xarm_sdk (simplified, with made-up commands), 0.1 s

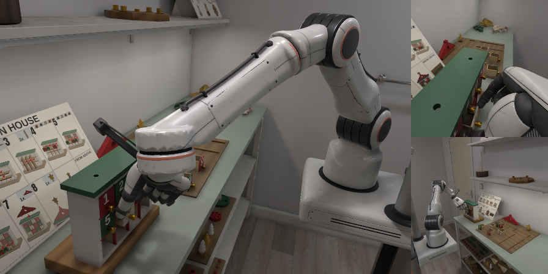R 554 427 1010, 49 2 -87, -1 -100 -3, 32, tips 20 30 177, 21 102 178, 9 64 89, -15 61 80, -31 59 72. Base. Camera 232 948 1427, 27 -88 -38, -94 -32 7
arm.set_servo_cartesian([554.5, 427.2, 1009.8, -178.1, -29.0, -1.7])
arm.set_gripper_position(200)
arm.move_thumb(20.4, 29.7, 176.7)
arm.move_index(20.9, 102.1, 178.0)
arm.move_middle(9.1, 64.0, 89.1)
arm.move_ring(-14.6, 60.8, 79.6)
arm.move_little(-31.2, 59.4, 72.4)
base.move(0.0, 0.0, 0.0)

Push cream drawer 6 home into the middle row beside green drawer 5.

arm.set_servo_cartesian([542.0, 419.6, 1007.7, -178.7, -28.5, -1.7])
arm.set_gripper_position(207)
arm.move_thumb(20.5, 28.0, 176.7)
arm.move_index(20.9, 103.5, 177.9)
arm.move_middle(9.1, 62.5, 96.6)
arm.move_ring(-14.6, 58.8, 85.1)
arm.move_little(-30.7, 56.9, 76.4)
